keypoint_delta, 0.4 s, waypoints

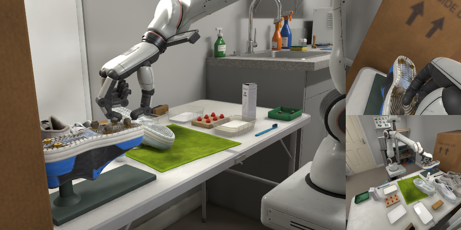R -118 208 778, -8 99 -8, -83 -11 -54, 9, tips 24 45 155, 25 89 157, 9 62 101, -14 58 89, -31 56 81. Base. Camera 1072, -1 24 97, 100 3 0

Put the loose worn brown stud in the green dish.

R505499495501500504484499523t500500500i500500500m500501504r500500504l500500503 B500500500
